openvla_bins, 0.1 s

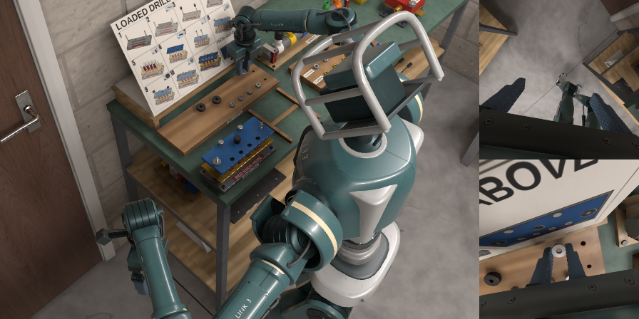R 11 -301 1793, -4 61 79, 75 -51 42, 22. L -199 237 1198, -4 61 79, 19 -77 61, 110. Base. Camera 1286, 4 -61 -79

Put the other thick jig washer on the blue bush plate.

128 118 115 128 128 128 34 128 128 128 128 128 128 255 128 128 128
